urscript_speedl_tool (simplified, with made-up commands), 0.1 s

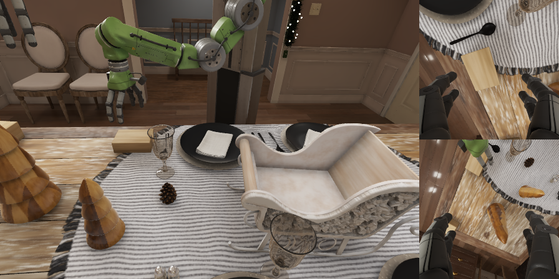R -433 102 555, 0 100 0, 57 0 -82, 126, tips 18 -74 147, 18 74 147, -18 74 147, -18 -74 147. L -284 372 711, 0 100 -1, -27 -1 -96, 116, tips 18 66 147, 18 -66 147, -18 -66 147, -18 66 146. Camera 548, 2 56 83, 100 -3 0

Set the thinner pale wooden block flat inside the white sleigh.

right: speedl(in_tool([0.000, 0.000, 0.000, 0.00, 0.00, 0.00]), a=5)
right: rq_move(0)
right: set_thumb([0.000, 0.000, 0.000])
right: set_index([0.000, 0.000, 0.000])
right: set_middle([0.000, 0.000, 0.000])
right: set_ring([0.000, 0.000, 0.000])
left: speedl(in_tool([-0.022, -0.053, 0.096, 0.05, -0.03, -0.61]), a=5)
left: rq_move(20)
left: set_thumb([0.000, 0.000, 0.000])
left: set_index([0.000, 0.000, 0.000])
left: set_middle([0.000, 0.000, 0.000])
left: set_ring([0.000, 0.000, 0.000])
